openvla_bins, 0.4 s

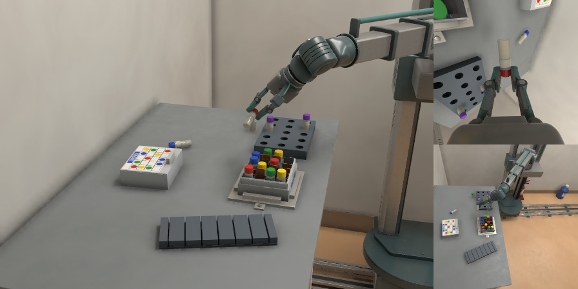R 104 -90 1380, -58 51 63, -75 -65 -16, 19. Base. Camera 635, 0 -91 -41

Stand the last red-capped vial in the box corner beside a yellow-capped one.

151 134 94 216 84 105 35 128 128 128
